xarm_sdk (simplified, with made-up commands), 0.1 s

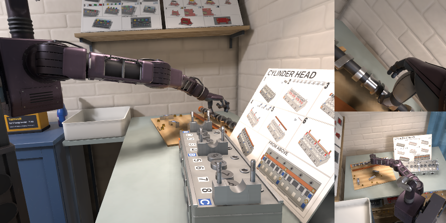R 716 -337 64, 21 -24 -95, 76 -58 31, 49, tips 12 8 104, 20 70 105, 5 71 105, -8 34 55, -18 33 50. Base. Camera -203 -811 294, 74 64 -21, 65 -76 -5
arm.set_servo_cartesian([716.1, -337.1, 63.8, 161.9, 3.4, 51.6])
arm.set_gripper_position(519)
arm.move_thumb(12.3, 8.4, 104.3)
arm.move_index(20.2, 69.9, 105.0)
arm.move_middle(4.8, 70.6, 105.3)
arm.move_ring(-8.0, 33.7, 55.0)
arm.move_little(-17.8, 32.6, 49.8)
base.move(0.0, 0.0, 0.0)

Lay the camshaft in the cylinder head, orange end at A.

arm.set_servo_cartesian([716.3, -337.2, 48.9, 161.8, 3.6, 51.6])
arm.move_thumb(12.4, 8.0, 104.3)
arm.move_index(20.2, 70.2, 105.0)
arm.move_middle(4.8, 70.8, 105.3)
arm.move_ring(-8.1, 33.8, 54.5)
arm.move_little(-17.6, 32.7, 49.9)
